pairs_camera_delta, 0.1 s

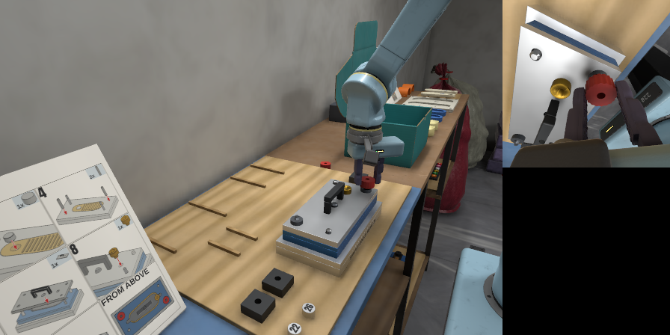R 237 24 732, 5 92 40, 100 -7 3, 30. Camera 432, -5 -91 -40

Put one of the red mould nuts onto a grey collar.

position x=+1 y=-3 z=+6 rotation rx=+1.4 ry=+26.1 rz=+11.4 grip=-9
